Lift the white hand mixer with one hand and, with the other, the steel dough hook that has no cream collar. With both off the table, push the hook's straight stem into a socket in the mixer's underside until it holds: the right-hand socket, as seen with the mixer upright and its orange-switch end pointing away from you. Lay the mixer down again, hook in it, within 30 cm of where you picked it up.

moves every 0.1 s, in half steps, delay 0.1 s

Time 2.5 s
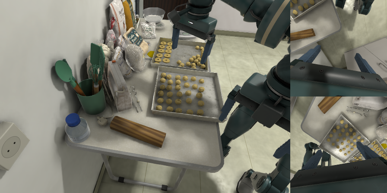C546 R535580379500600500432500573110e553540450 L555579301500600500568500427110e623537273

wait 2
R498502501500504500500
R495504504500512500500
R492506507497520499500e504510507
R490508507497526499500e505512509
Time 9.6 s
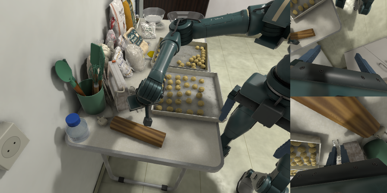C546 R492637368482588545407500463013e534575410 L555579301500600500568500427110e623537273

R490536522
R491528518
R493518513
R498510507
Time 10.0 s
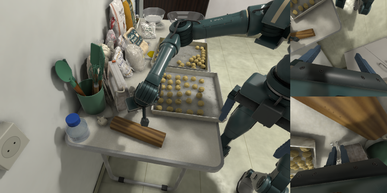C546 R490644372482588545407500463013e535577412 L555579301500600500568500427110e623537273

hold
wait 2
R500500500
R499504503
R497508505
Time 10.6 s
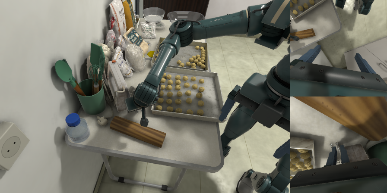C546 R490645373482588545407500463013e535577412 L555579301500600500568500427110e623537273

R498508507
R497508505
R499508504
R499510503
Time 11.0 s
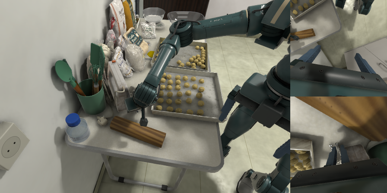C546 R489647375482588545407500463013e535577413 L555579301500600500568500427110e623537273

R501508502
R500508500
R500508500
R500500500
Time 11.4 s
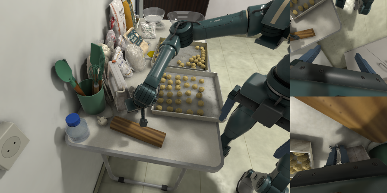C546 R489648375482588545407500463013e535578413 L555579301500600500568500427110e623537273

hold
hold
hold
hold
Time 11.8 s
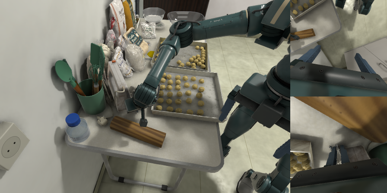C546 R489648375482588545407500463013e535578413 L555579301500600500568500427110e623537273

hold
R500500500500500500487
hold
R502500499
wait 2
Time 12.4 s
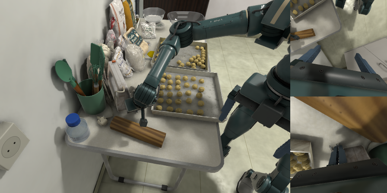C546 R489648375482588545407500463004e535578413 L555579301500600500568500427110e623537273

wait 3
R501494497
R505488494
R507478489
R513468488
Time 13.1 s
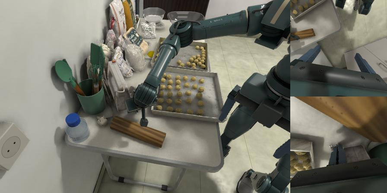C546 R490647374482588545407500463004e535577413 L555579301500600500568500427110e623537273

R519454481
R527446479500498500500
R531444478497496499500
R535446483494492495500
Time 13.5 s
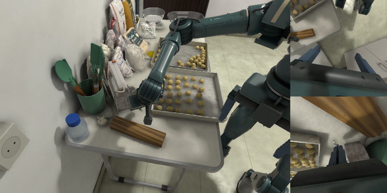C546 R494638371482588544407499463004e535575413 L555579301500600500568500427110e623537273

R534452487491486492500
R533460492489482491500
R530468497486476488500
R531474499483472484500
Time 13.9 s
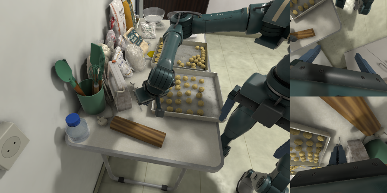C546 R501628368482591537411501454004e535571418 L555579301500600500568500427110e623537273

R529478499481470485500
R530480501481470485500
R530478501481470485500
R530478501480470483500
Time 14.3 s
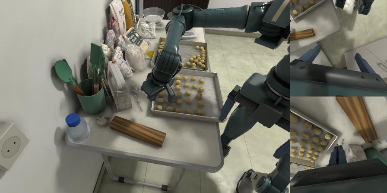C546 R507623368485597521423502437004e537568428 L555579301500600500568500427110e623537273

R530478501481470485500
R530478503481470485500
R532476503481470485500
R532476501480470483500
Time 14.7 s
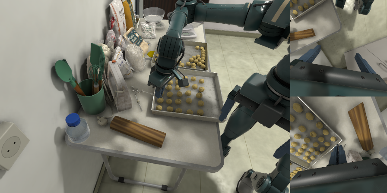C546 R513619368493600505439500421004e541564436 L555579301500600500568500427110e623537273

R530476501481470485500
R530476503481470485500
R532474503481470485500
R532476503481468485500
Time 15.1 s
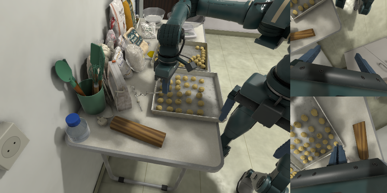C546 R519614368505599491457494410004e545560443 L555579301500600500568500427110e623537273

R528480502482470491500
R523482501482472497500
R516488499485472505500
R512492498485474511500
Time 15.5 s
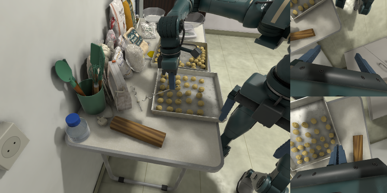C546 R525609369515597480476484404004e549557448 L555579301500600500568500427110e623537273

R508498498487476519500
R503500497487476525500
R500502494488476529500
R498502494486478529500
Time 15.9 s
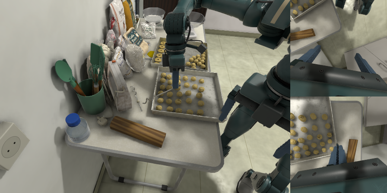C546 R527608368508596473497473404004e553554452 L555579301500600500568500427110e623537273

R498502494486478529500
R500500494486478529500
R500500494486478529500
R500500494486478529500
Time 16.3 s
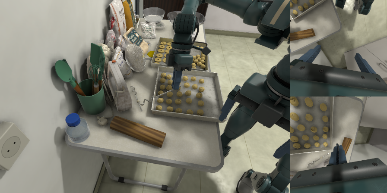C546 R527609367493593464519466408004e558551457 L555579301500600500568500427110e623537273

R500500494486476529500
R502500493488476529500e527490519
R500498494488478529500
R500498492486478529500
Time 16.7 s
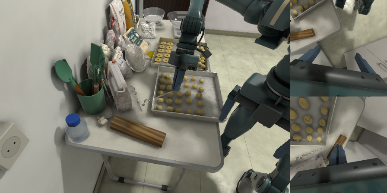C546 R527609366481586453542464417004e564547461 L555579301500600500568500427110e623537273

R502498493485478528500
R502500493485478528500 L500500500500500500460
R502498493486478529500 L499500504503498501460
R502498493486478529500 L499498511507496502460
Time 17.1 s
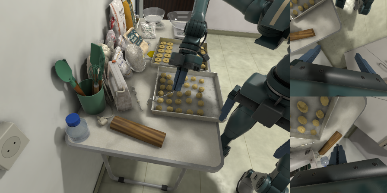C546 R527608364473576441562467429004e568544464 L555579301500600500568500427110e623537273

R504498492488478529500 L500498519511492503500
R504498492488478529500 L498496526516488505500
R504498492486478529500 L497496537521482508460
R505496494486476529500 L495494544526480509460
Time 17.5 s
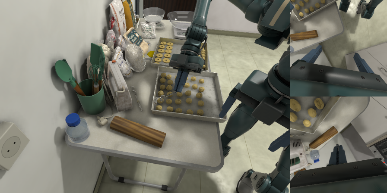C546 R528608362469564430579476443004e571543465 L554578305498600507572507430098e624538271

R505496494486476529500 L494492548528478508460
R505498494488478529500 L494492548530478510464
R504498492486478529500 L494492550528478510500
R504496492486478529500 L494492548528478510500
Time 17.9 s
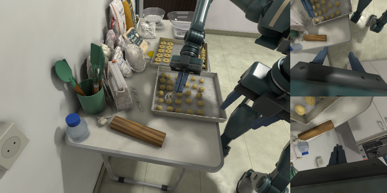C546 R529608361470550419591489459004e573543465 L553577314489596525580524445062e625542268

R505498494486478529500 L493490550530476510500
R507496496488478529500 L494490548531476511500
R507498496488478529500 L495490545530478510500
R506498494488478529500 L495490544528480510500
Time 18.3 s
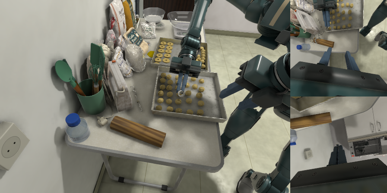C546 R530607360475536410597506475004e571544465 L552575324476588541585539466044e627547264

R506498494486478529500 L493492538523482507500
R507498496486478529500 L495494531519486507500
R510498497487478527500 L498494521514490504500
R509498495487478527500 L498496513509494503500
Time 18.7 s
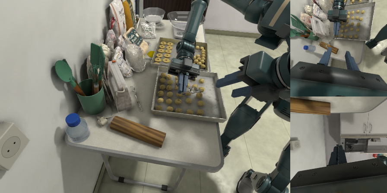C546 R532607359484523404596525490004e568547463 L551573332465578552586548485044e629551262

R507498496490482522500
R506500498491486518500
R504500499493490513500
R502500499497494509500
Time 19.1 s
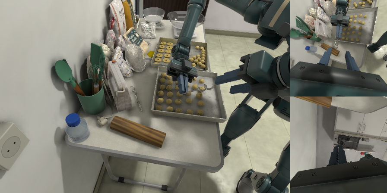C546 R533606358495513401592540500004e564549461 L550573334463575554586550489044e629552261

R500498500499496504500
hold
hold
hold
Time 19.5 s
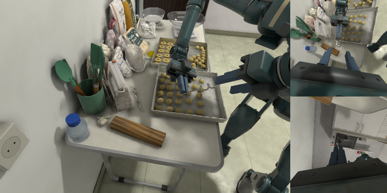C546 R534606358498512401590543503004e564549461 L550573334463576554586550489044e629552261

L497506505
L495512512
L490522522
L486530529
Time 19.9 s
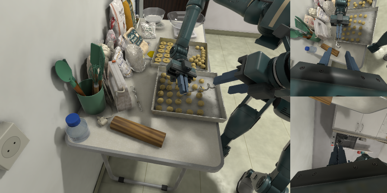C546 R534606358498512401590543503004e564549461 L550574335463576554586550489044e629553262

L482540535
L480546538
L478546536
L479546534
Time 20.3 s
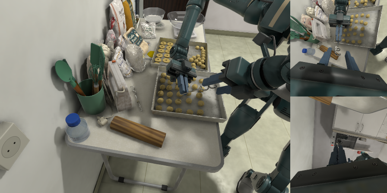C546 R534606358498512401590543503004e564549461 L546583343463576554586550489044e625556266

L480540529
L482534524
L486526517
L493518511
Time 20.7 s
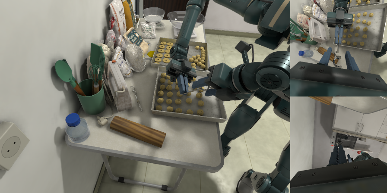C546 R534606358498512401590543503004e564549461 L542591348463576554586550489044e621560272

hold
L499502503
hold
L500500500501500502460
L500500500501500502460
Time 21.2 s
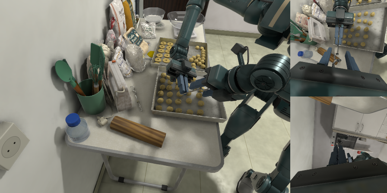C546 R534606358498512401590543503004e564549461 L541592350463576554586550489044e620561273

L500500500500500500460
L500500500500500500467
hold
L502500499
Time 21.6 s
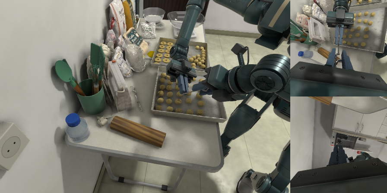C546 R534606358498512401590543503004e564549461 L541592350462575554585551489019e620561273

L502500499499500498500
hold
hold
R498500501500502500540
R498500501500502500540
